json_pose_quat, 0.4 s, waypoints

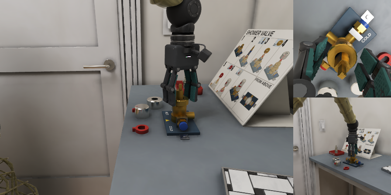R 742 -415 87, 0 0 -100, -100 -3 0, 62. Base. Camera 428 -877 278, 39 86 -33, 91 -41 -1
{"arm": {"position": [0.742, -0.415, 0.087], "rotation": [0.000, -0.717, 0.697, -0.002], "gripper": 0.062}, "base": [0.000, 0.000, 0.000]}

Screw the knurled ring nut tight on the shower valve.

{"arm": {"position": [0.742, -0.414, 0.087], "rotation": [0.001, -0.947, 0.320, -0.002]}}
